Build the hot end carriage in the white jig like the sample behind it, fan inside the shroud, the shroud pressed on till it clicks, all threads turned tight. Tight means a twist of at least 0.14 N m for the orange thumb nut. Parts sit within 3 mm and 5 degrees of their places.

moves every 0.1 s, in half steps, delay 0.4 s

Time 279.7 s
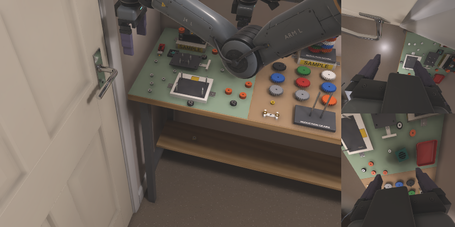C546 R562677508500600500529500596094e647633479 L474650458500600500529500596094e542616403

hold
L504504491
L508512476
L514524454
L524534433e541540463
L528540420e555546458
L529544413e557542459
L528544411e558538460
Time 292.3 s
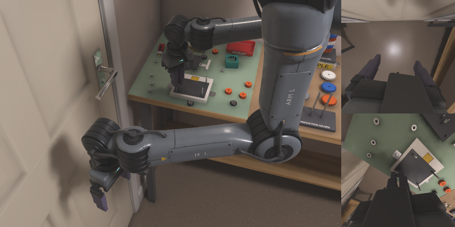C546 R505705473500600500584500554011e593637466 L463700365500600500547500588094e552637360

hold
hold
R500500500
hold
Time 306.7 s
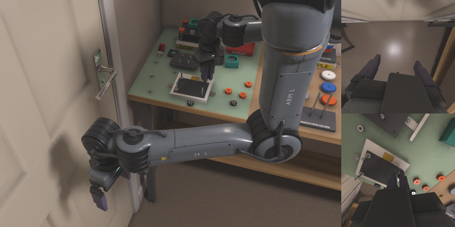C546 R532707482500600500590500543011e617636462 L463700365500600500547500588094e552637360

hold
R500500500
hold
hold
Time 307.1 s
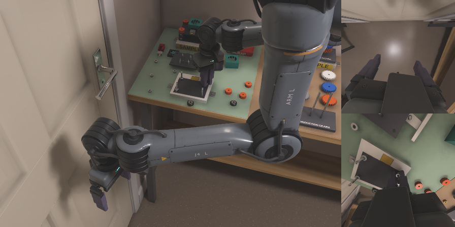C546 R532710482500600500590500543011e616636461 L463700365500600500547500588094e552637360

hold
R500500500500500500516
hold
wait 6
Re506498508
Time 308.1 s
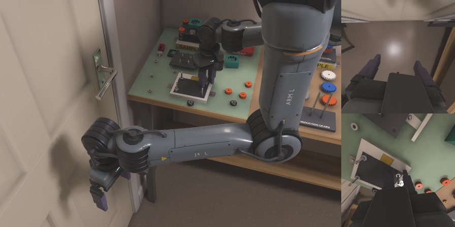C546 R532710482500600500590500543027e616636461 L463700365500600500547500588094e552637360

hold
Re510500511
R499492498
R501478502
R497458499
R496434500
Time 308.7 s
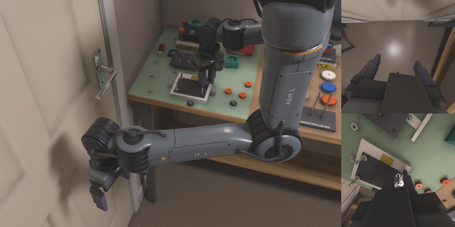C546 R532710482500600500590500543027e618635463 L463700365500600500547500588094e552637360

R478428498
R446446492
R417474489
R406502488
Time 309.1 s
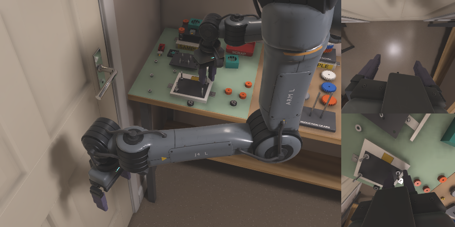C546 R532703482500600500590500543027e619635465 L463700365500600500547500588094e552637360

R403518488
R403522488
R403522488501502502500
R406524488
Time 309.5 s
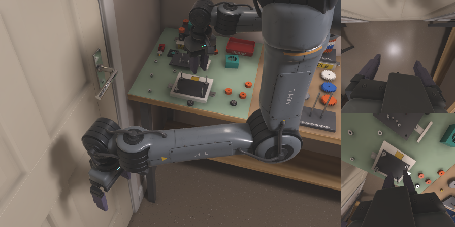C546 R518693480500600500590500543027e605637469 L463700365500600500547500588094e552637360

R413522489
R425520490
R444520493
R466518495
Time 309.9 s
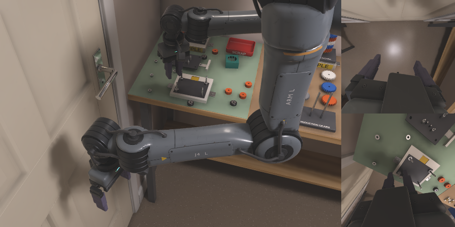C546 R500698478500600500591500542027e589636469 L463700365500600500547500588094e552637360

R485512497
R496506500
hold
hold
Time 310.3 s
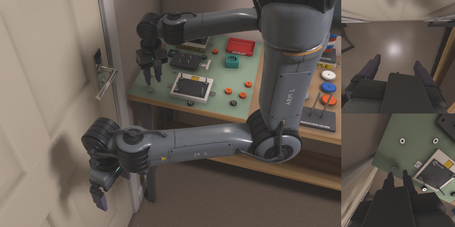C546 R482703476500600500591500542027e570631468 L463700365500600500547500588094e552637360

hold
R500512500
R500524500
R499530498
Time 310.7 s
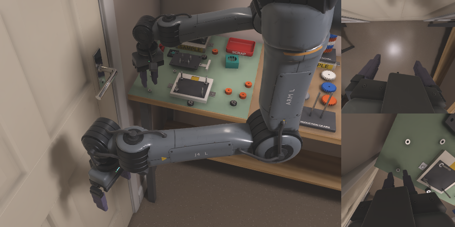C546 R481704476500600500591500542027e569631468 L463700365500600500547500588094e552637360

R499532498
R499524498
R500516500
hold
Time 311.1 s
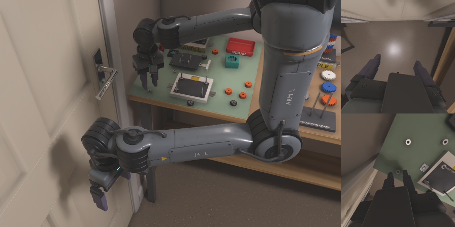C546 R481709476500600500591500542027e568630467 L463700365500600500547500588094e552637360

hold
R500500500500500500473
hold
hold
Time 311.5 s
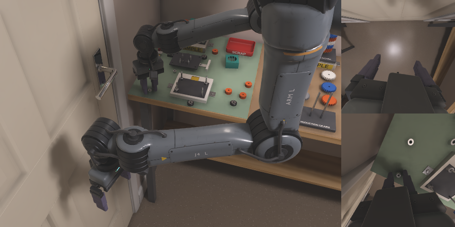C546 R481713476500600500591500542027e566630467 L463700365500600500547500588094e552637360

hold
hold
hold
R500498500
R502484499
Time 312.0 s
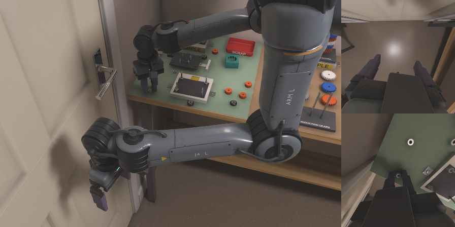C546 R481713476500600500591500542012e566630467 L463700365500600500547500588094e552637360

R506466499
R520448496
R539438493500498500500
R566452488499494498500
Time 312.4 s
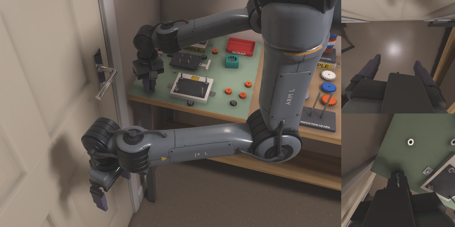C546 R481711476500600500591500542011e567630467 L463700365500600500547500588094e552637360

R586470484499492498500
R596484481499490498500
R599492482500490500500
R599496482500492500500
